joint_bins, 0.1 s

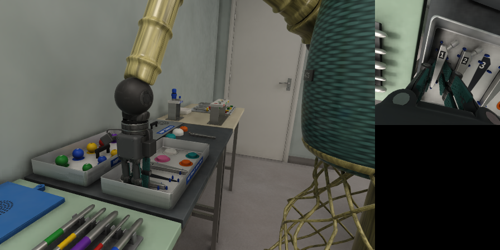R joints 124 -17 29 103 -37 -25 74, 610 147 24, -1 0 -100, -17 -99 0, 20. Torso joints 705. Base. Camera 403 613 320, 17 -95 -25, -98 -18 4

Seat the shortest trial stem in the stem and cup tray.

130 129 129 129 129 127 127 48 128 128 128 128
